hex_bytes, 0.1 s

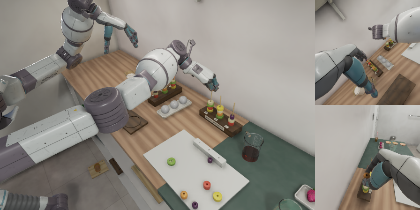R 202 566 858, 39 88 25, 54 0 -84, 11, tips 22 36 153, 23 78 155, 9 56 78. L -214 358 956, 0 100 0, -95 0 -32, 119, tips 21 14 152, 30 -130 154, 6 -130 154. Base. Camera 756, -7 60 80, 99 11 0

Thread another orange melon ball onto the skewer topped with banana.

7ED803820800800800FFF800800800800800800800800800800800800800800800000800800800800800800800800800800800800
